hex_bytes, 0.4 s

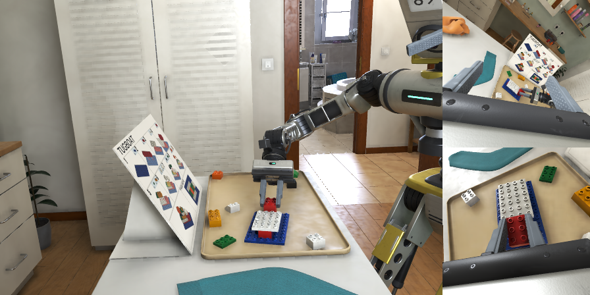R 110 406 936, -18 62 -76, -97 0 24, 30. L 355 48 660, -93 36 7, -9 -42 90, 110. Base. Camera 1263, -1 26 97, 100 5 0

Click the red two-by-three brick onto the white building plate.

7A47FE84A800800800FFD800800800800800800000800800800
